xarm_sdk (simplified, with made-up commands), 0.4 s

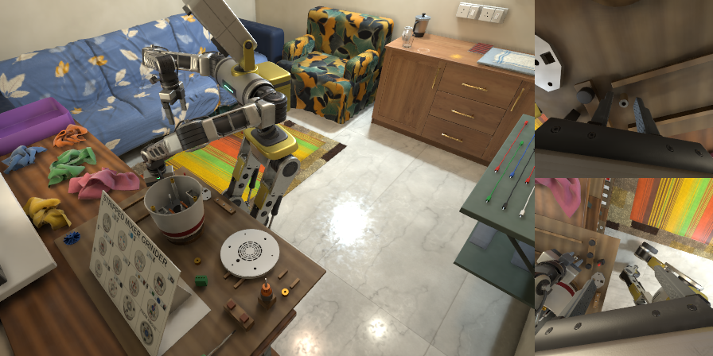R 300 -121 289, 0 0 -100, -71 -70 0, 102. L 459 21 37, 0 0 -100, 97 -25 0, 37. Base. Camera 546 1040 927, -37 -65 -67, -86 52 -3
right.set_servo_cartesian([299.9, -120.5, 288.7, -180.0, -0.1, -45.2])
right.set_gripper_position(787)
left.set_servo_cartesian([458.8, 21.0, 37.2, -179.9, -0.2, 75.5])
left.set_gripper_position(283)
base.move(0.0, 0.0, 0.0)

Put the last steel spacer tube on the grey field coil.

right.set_servo_cartesian([299.8, -120.6, 288.7, -180.0, -0.1, -45.2])
left.set_servo_cartesian([459.0, 20.4, 36.0, -180.3, 0.2, 74.9])
left.set_gripper_position(0)
base.move(-0.2, 0.0, 0.0)
